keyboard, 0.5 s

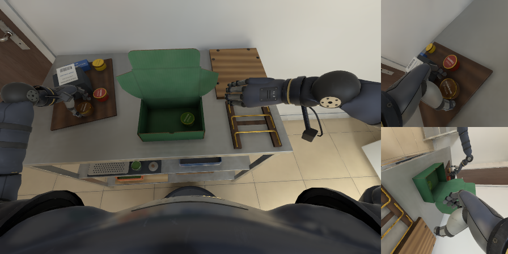R 167 396 314, -9 74 66, -99 0 -14, 68, tips 15 5 124, 21 88 125, 4 88 125, -12 89 122, -28 91 109. L -454 539 382, 0 100 0, -3 0 -100, 71, tips 15 -4 124, 24 -90 125, 6 -90 125, -10 -40 66, -22 -39 60. Base. Head -1 62. Camera 589, 0 89 46, 100 0 0

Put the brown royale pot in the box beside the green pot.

L> f16 x8 thumb 0 -2 0 index 0 2 0 middle 0 2 0
